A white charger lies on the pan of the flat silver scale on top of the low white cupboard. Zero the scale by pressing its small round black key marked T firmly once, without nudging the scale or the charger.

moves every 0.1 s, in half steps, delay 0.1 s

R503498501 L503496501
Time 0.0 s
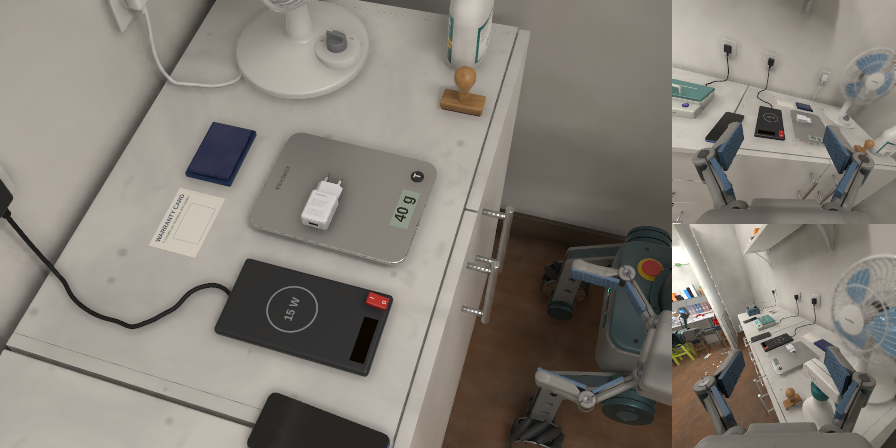C556 R548634468431507428429513569096e641671467 L540663332410507543540476588096e667650324

L500496512498500497500
L497496530492502491500
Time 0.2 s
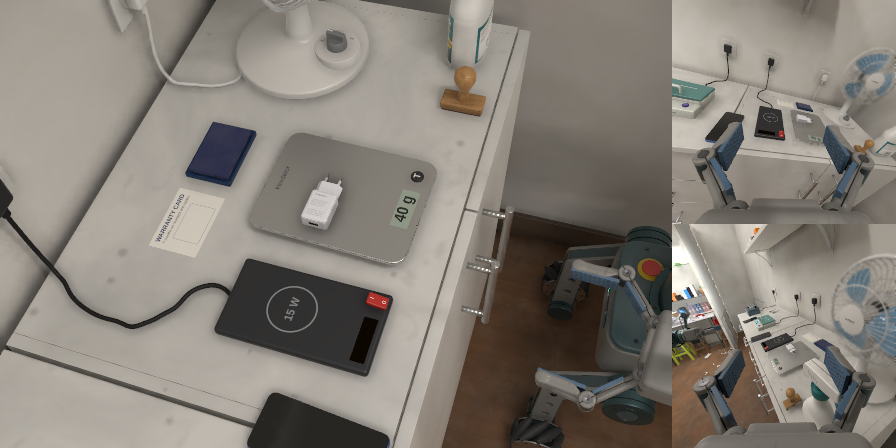C556 R548634468431507428429513569096e642671467 L540663332410507543540476588096e667650324

L495496538490502487500
L495496538490502487500
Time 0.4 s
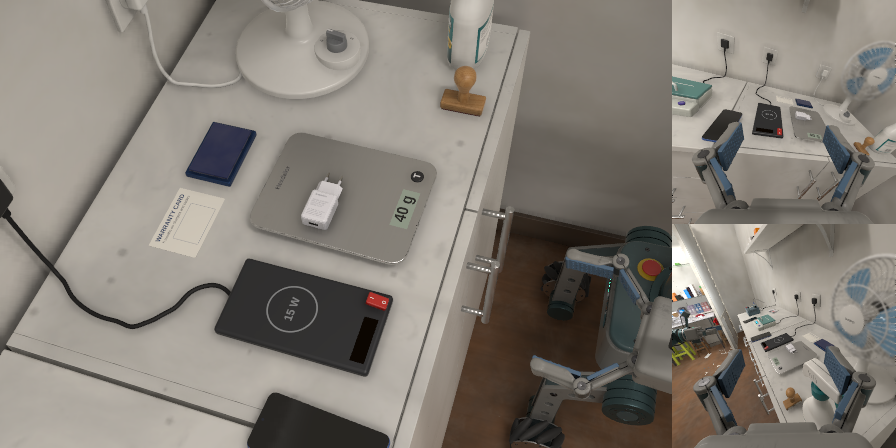C556 R548634468431507428429513569096e642671467 L539663336411513543540477589096e667648320

L495496538491502489500e477454423
L495496538493502488500e472464437
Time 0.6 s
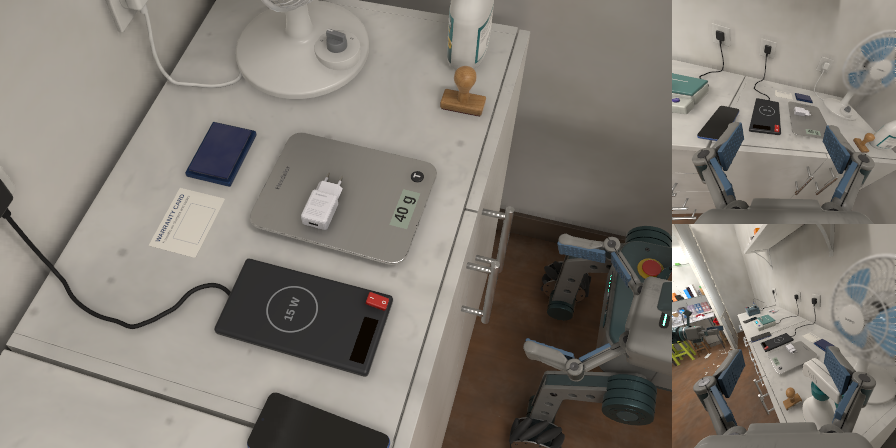C556 R548634468431507428429513569096e642671467 L538663340412518543539478589096e665643311

L494494548490504487500e479508492
L492494561487504482500e486574574
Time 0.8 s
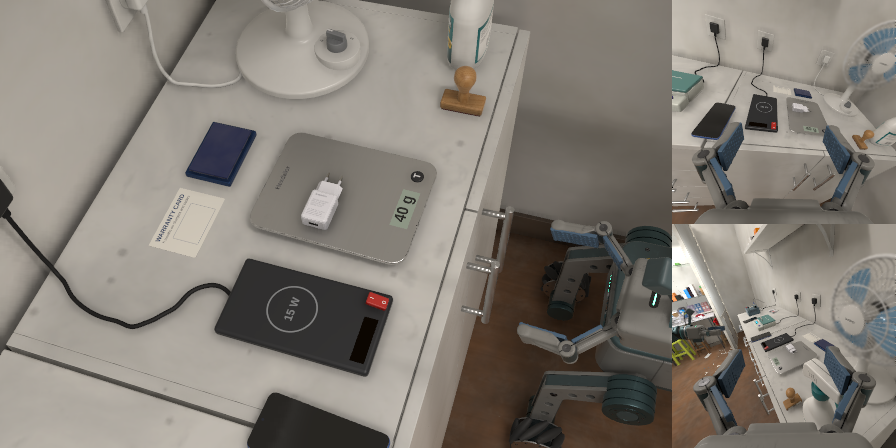C556 R548634468431507428429513569096e642671467 L537663344413524544539479590096e662639304

L487498568484504477481e477606621
L483500577480504475500e449606633
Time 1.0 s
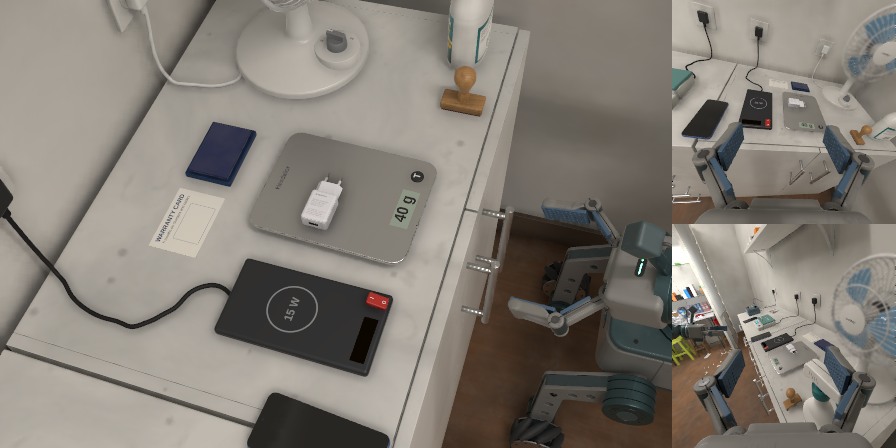C556 R548634467431507428429513569096e642671467 L536663351416532543539481590096e661646311

L480500588478504471462e422594635
L480504588479504468500e406576635
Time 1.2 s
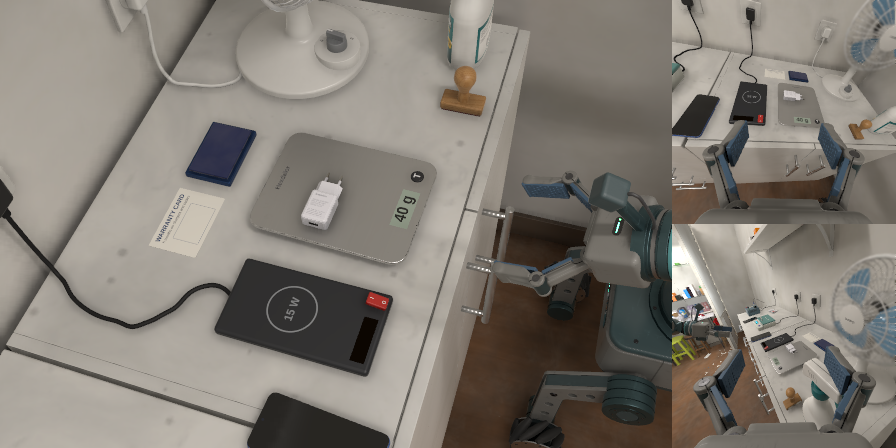C556 R548634468431507428429513569096e642671467 L534664360420543542539484591078e656658327

L481506590478506467470e394558639
L481508590476506468500e394538642
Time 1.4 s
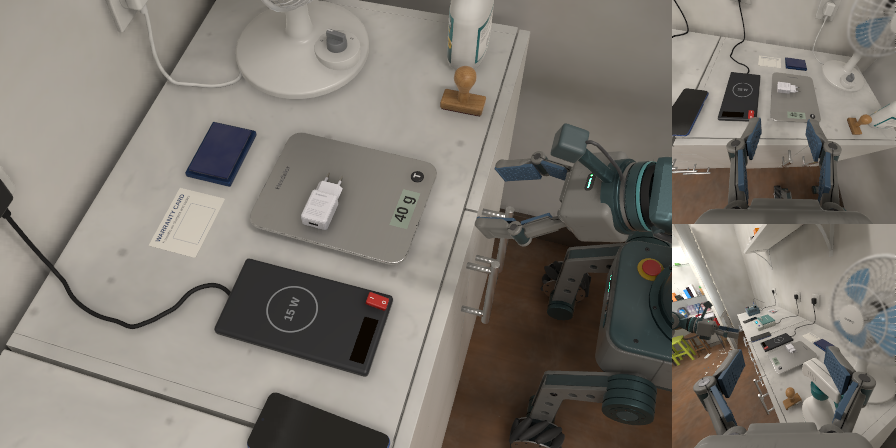C556 R548634468431507428429513569096e642671467 L531664370426555539538487591055e646666342

L481510590476506468469e400518641
L481514590479506468500e408502611
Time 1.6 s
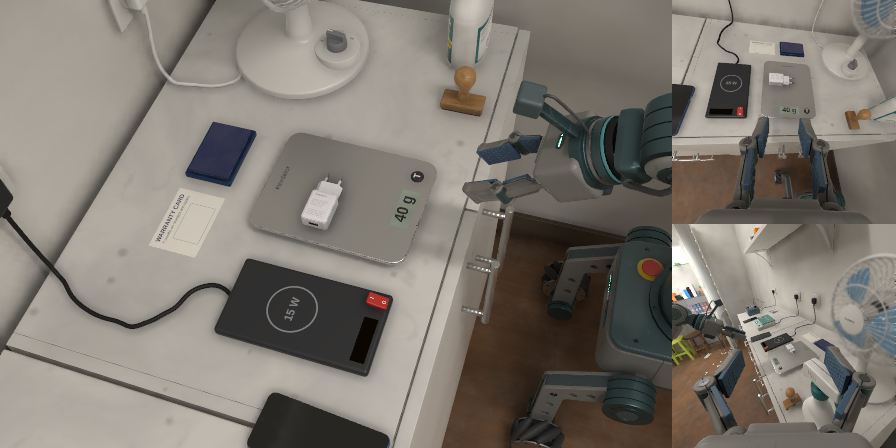C556 R548634468431507428429513569096e642671467 L529666379434567535539490592036e635671357

L480518588479506468469e413494573
L476528582477506469500e417490549
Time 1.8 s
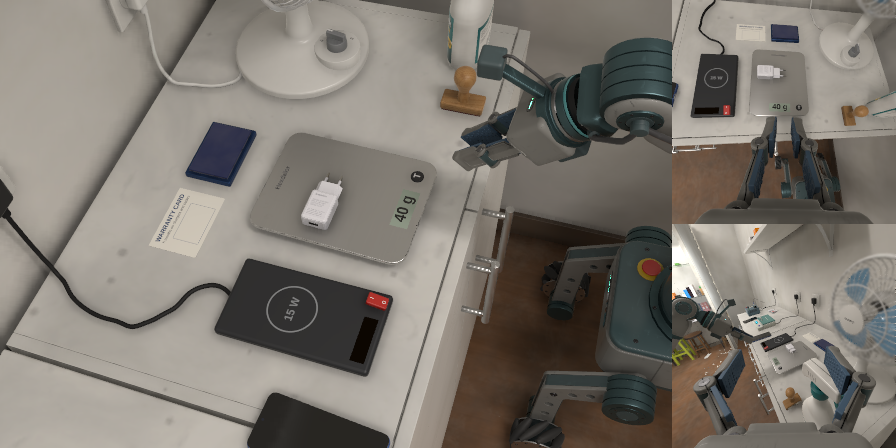C556 R548635468431507428429513569096e642671467 L526668390444577531540493591016e625671370

L477538574477504469500e424488540
L478544562481504472500
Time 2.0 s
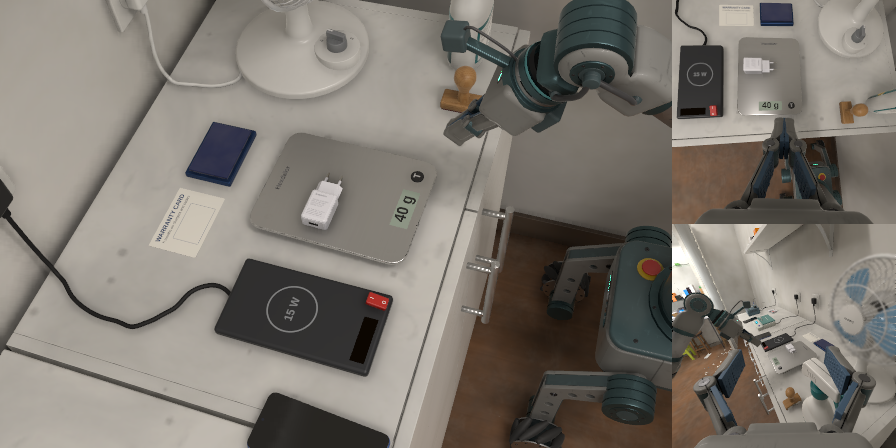C556 R548634468431507428429513569096e642671467 L523672398453585525541496591000e617670375

R502496499 L482546543483504475500
L485542525487504482500
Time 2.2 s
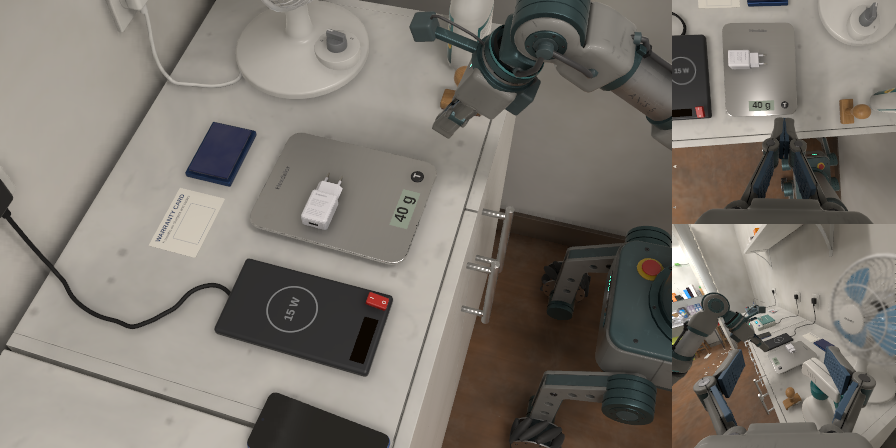C556 R548635468431507428429513569096e642671467 L521678405463591519542498591000e609669380

L491532512491502489500
L498518504496502493500
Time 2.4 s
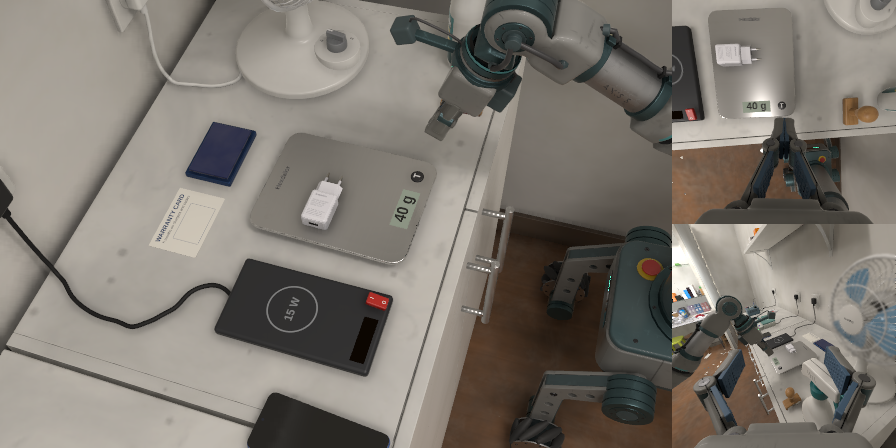C556 R548634468431507428429513569096e642671467 L519682407469594515543500590000e605667382

hold
hold
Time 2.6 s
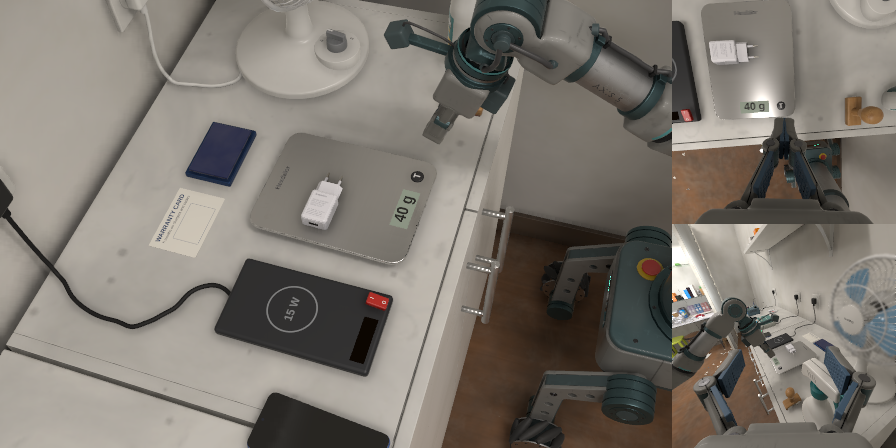C556 R548634468431507428429513569096e642671467 L519684408471595514544500590000e604667382

hold
L501498497
hold
L502496496
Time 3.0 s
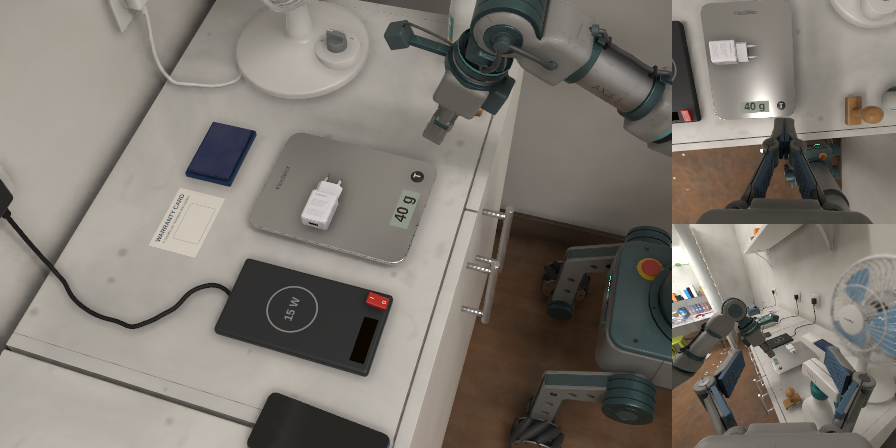C556 R548634468431507428429513569096e642671467 L519684408471595514544500590000e604667382

hold
hold
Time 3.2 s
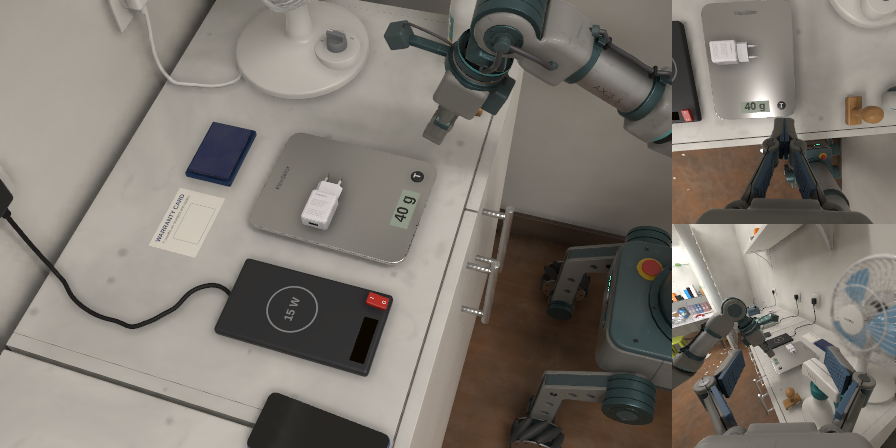C556 R548634468431507428429513569096e642671467 L519684407471595514544500590000e604667382

hold
L489516502
L477536504
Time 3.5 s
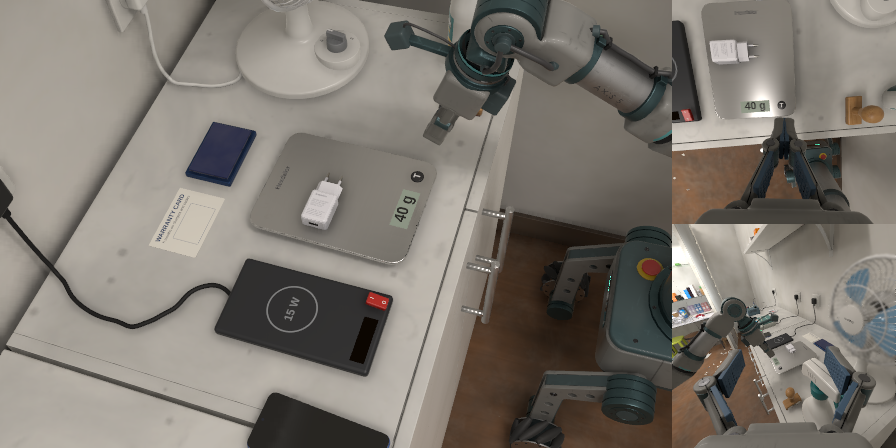C556 R548634468431507428429513569096e642671467 L519684407471595514544500590000e604667382

L472552507e488500491
L472562507e488500488
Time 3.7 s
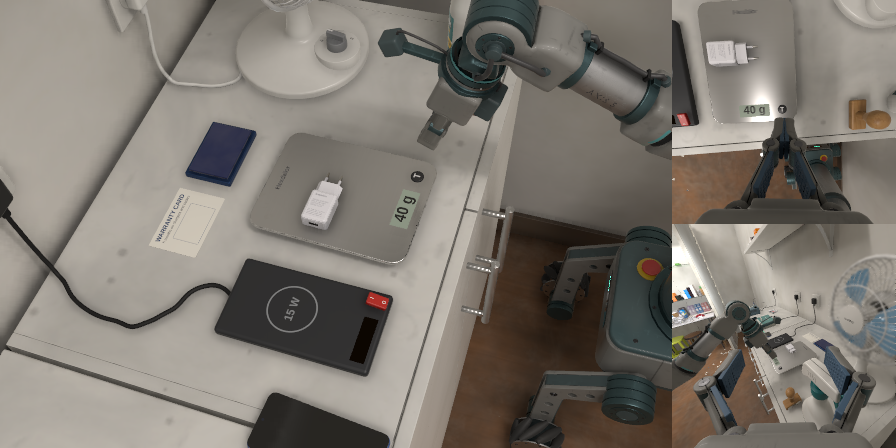C556 R548634468431507428429513569096e642671467 L516688408472595514543500590000e603667382

L480556505e493500492
L490542503e500502496
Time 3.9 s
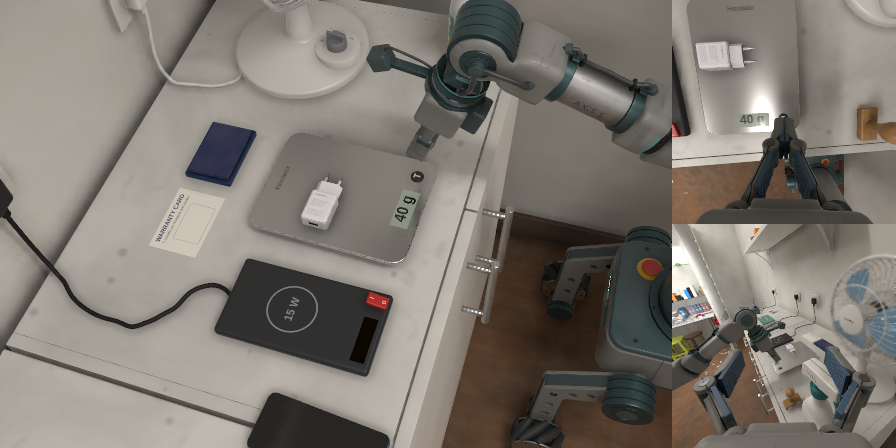C556 R548634468431507428429513569096e642671467 L513695409472595513543500590000e602667381

L498532501
L502524499
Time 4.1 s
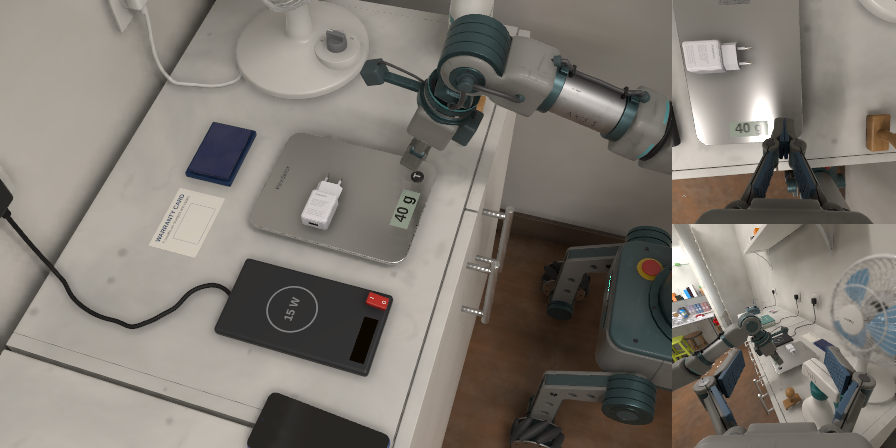C556 R548634468431507428429513569096e642671467 L511700409472595514543500590000e602667380

L502520499
L502520499
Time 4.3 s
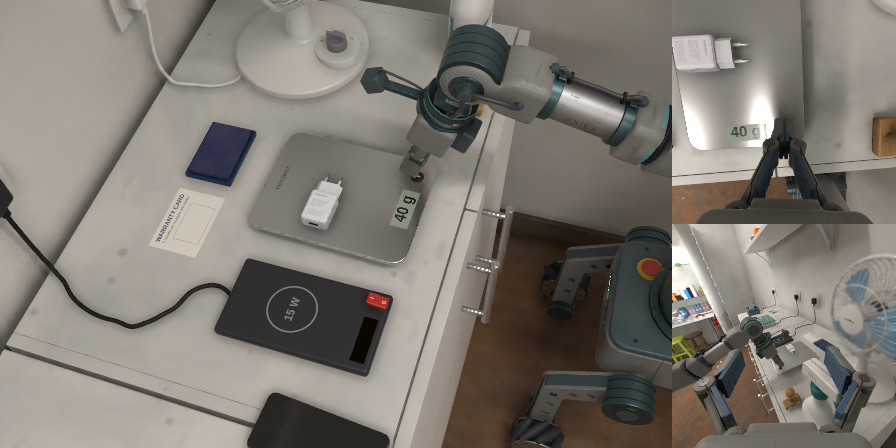C556 R548634468431507428429513569096e642671467 L511704409472595514543500590000e602667380

hold
L503508498
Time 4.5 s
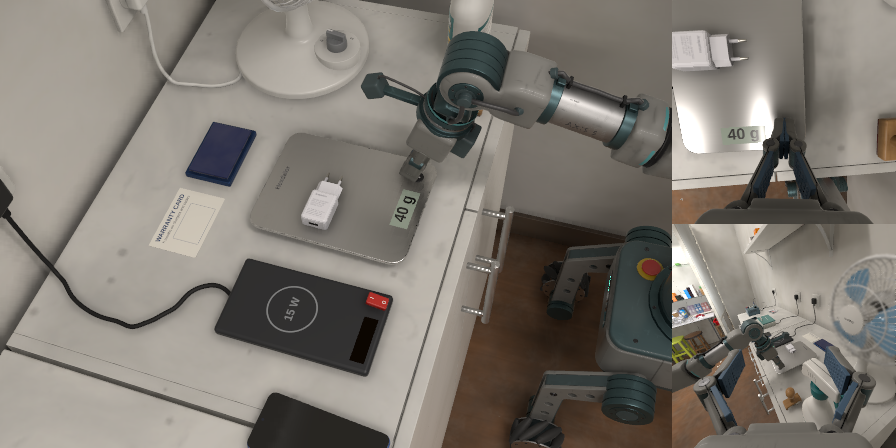C556 R548634468431507428429513569096e642671467 L511705409471595514543500590000e603667380

hold
hold
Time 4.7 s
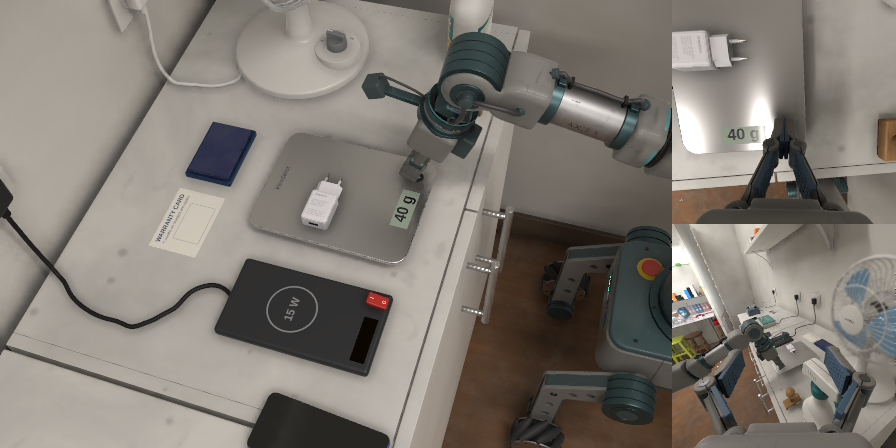C556 R549634468431507428429513569096e642671467 L511705409471595514543500590000e603667380

L503494498
L503478498499500498531
L507456496
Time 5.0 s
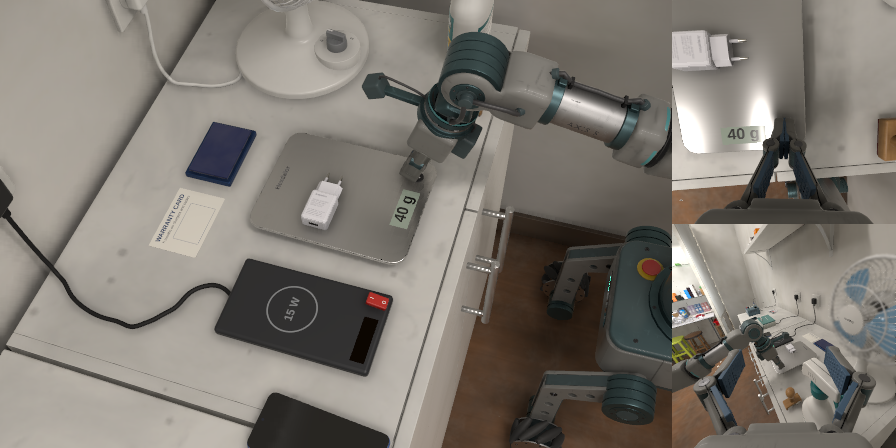C556 R548634468431507428429513569096e642671467 L512705409471595514543500590000e603667380

L510436494500500500540e492496502
L518424492500500500540e493498500
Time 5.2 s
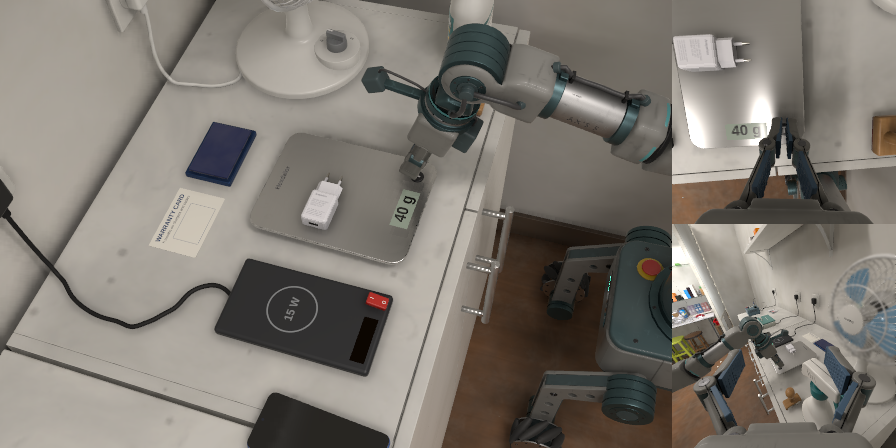C556 R548634468431507428429513569096e642671467 L512701409471595513543500590012e603667381

L525418487500500500540e497498502
L535418481500500500540
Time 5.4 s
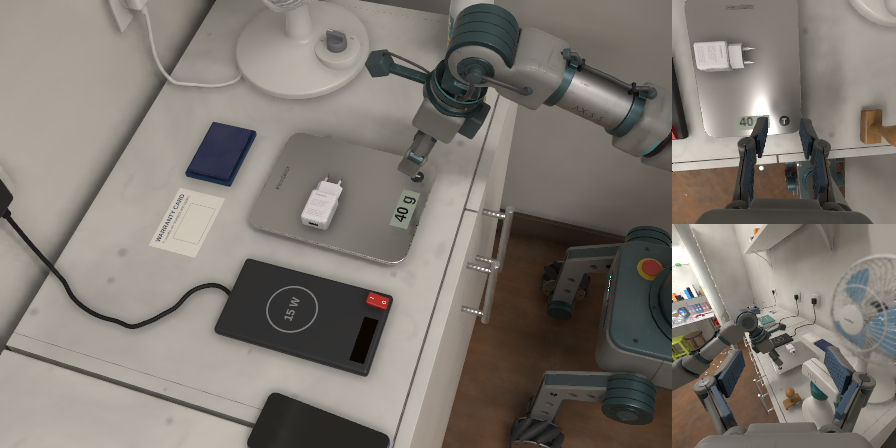C556 R548634468431507428429513569096e642671467 L514693408471595514543500590051e602667380

L542426480500500500529
L544438481
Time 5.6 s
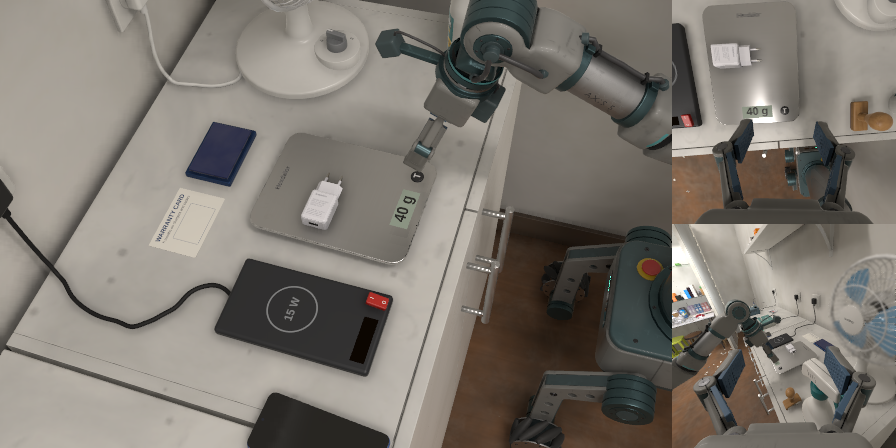C556 R548634468431507428429513569096e642671467 L517684406471595514543500590085e603667381

L542448480
L534460482
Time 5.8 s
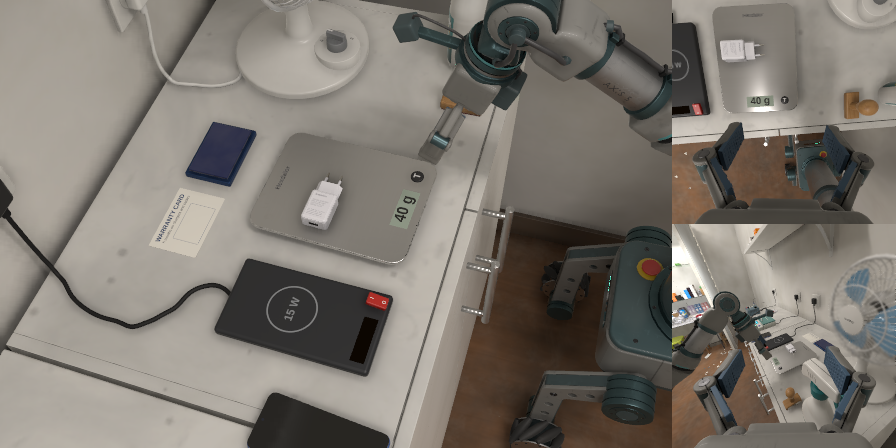C556 R548634468431507428429513569096e642671467 L522677404470594514543500590096e604667381

L525474487
L514486492
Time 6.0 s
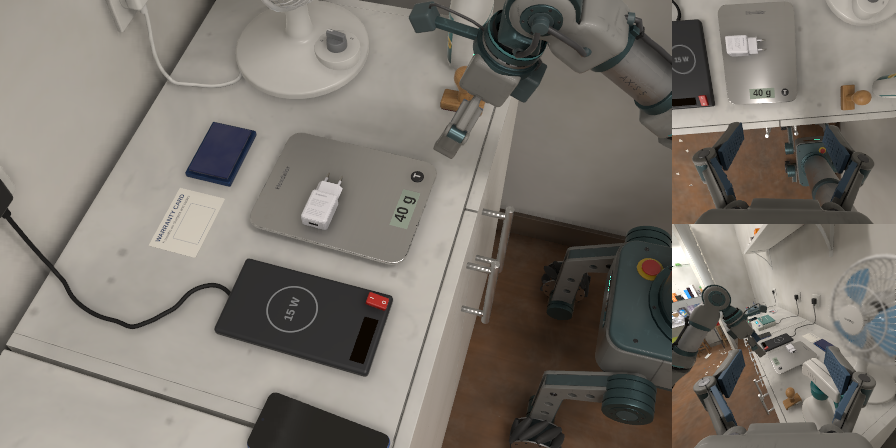C556 R548634468431507428429513569096e642671467 L526673403470594514543501590096e605667382

hold
hold
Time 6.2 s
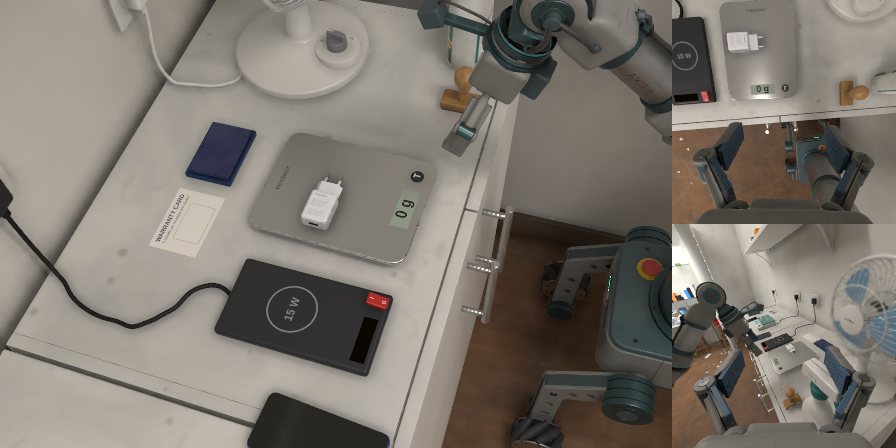C556 R548634468431507428429513569096e642671467 L527672402470595514543501590096e606667382

hold
hold
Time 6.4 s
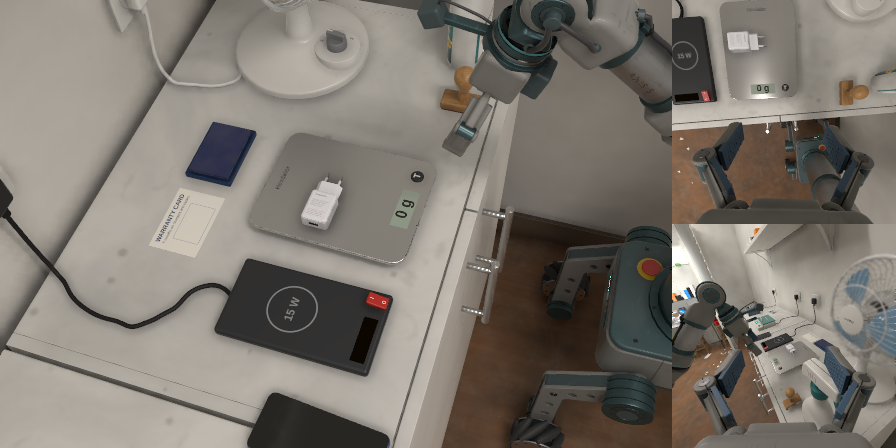C556 R548634468431507428429513569096e642671467 L527671402471595514543501590096e606667382

hold
hold
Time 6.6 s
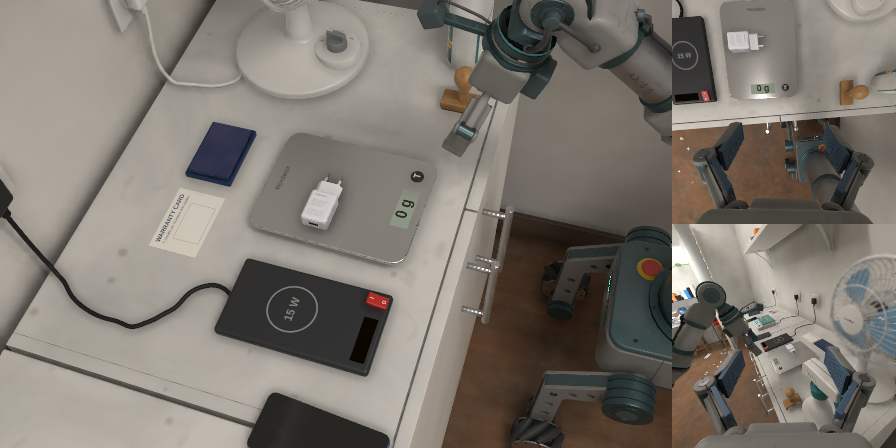C556 R548634468431507428429513569096e642671467 L527672402471595513543501590096e606667382

hold
hold
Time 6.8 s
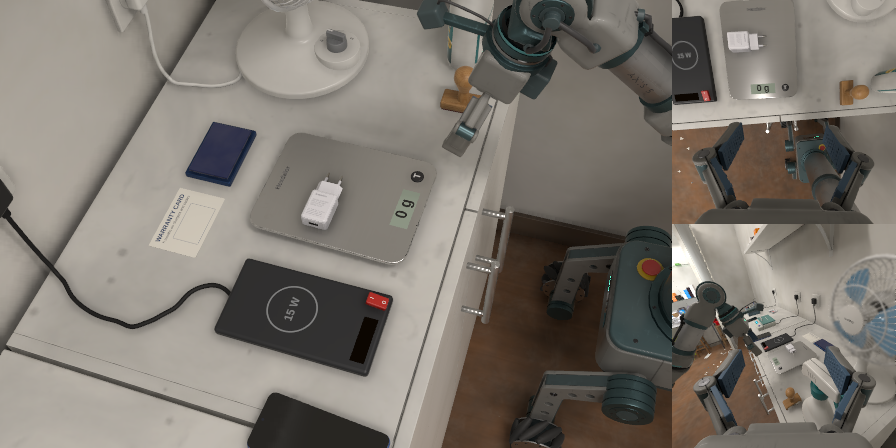C556 R548634468431507428429513569096e642671467 L527671402471595513543501590096e606667382

hold
hold
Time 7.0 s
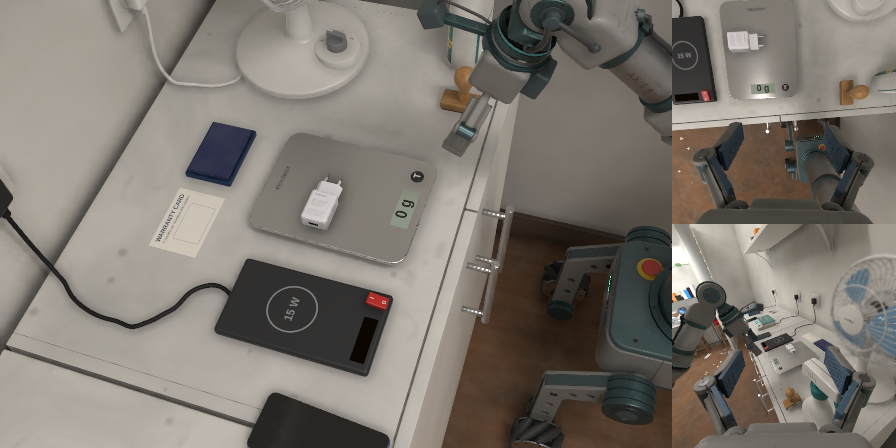C556 R548634468431507428429513569096e642671467 L527672402471595513543501590096e606667382

hold
hold
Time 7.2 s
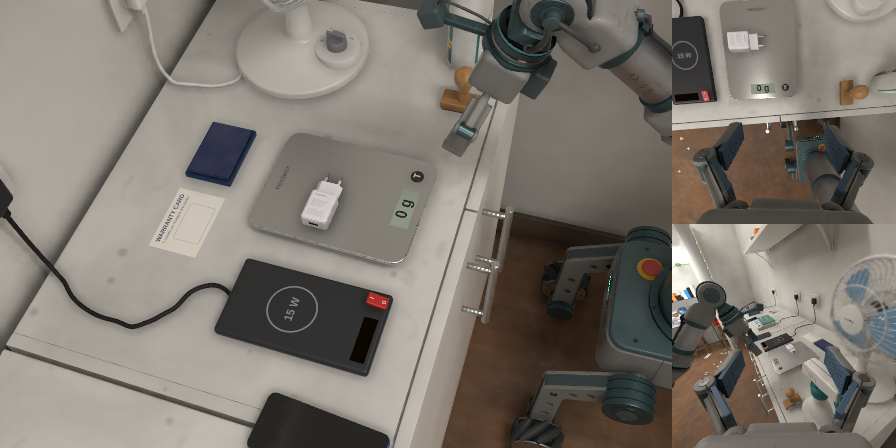C556 R548634468431507428429513569096e642671467 L527672402471595513543501590096e606667382

done
